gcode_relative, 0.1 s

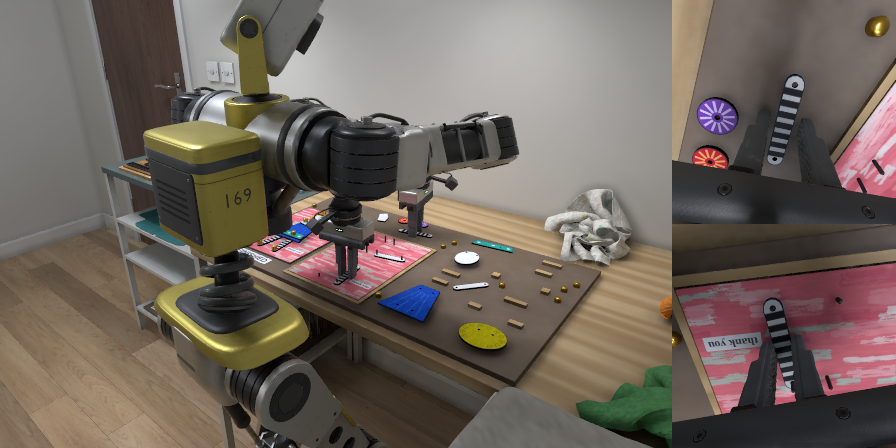R 241 12 30, 0 0 -100, -19 98 0, 15. L 522 44 24, 0 0 -100, -96 -27 0, 27. Base. Camera -427 -668 555, 63 67 -40, 72 -70 -3

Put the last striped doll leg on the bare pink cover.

T1 G91 G1 X0.0 Y0.0 Z0.0 A0.0 B0.0 C0.0 S30.1
T2 G91 G1 X0.0 Y0.0 Z0.0 A0.0 B0.0 C0.0 S10.6
